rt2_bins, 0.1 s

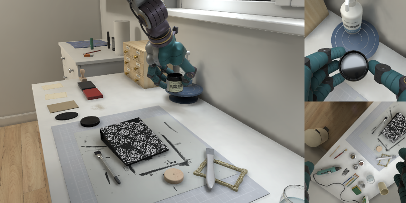R 736 64 515, 0 0 -100, 0 100 0, 202, tips 0 -119 232, 37 116 235, 0 116 235, -37 116 235. L 721 742 130, 9 59 -80, 99 -16 0, 66, tips 0 44 231, 37 -35 232, 0 -49 235, -37 -39 233. Camera 964 -273 465, -30 87 -39, 95 32 0

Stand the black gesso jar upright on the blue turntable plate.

0 128 128 128 128 128 128 0 128 128 128 128 128 128 128 128 128 128 128 128 128 142 125 128 128 129 191 128 128 128 128 128 128 128 128 128 128 128 128
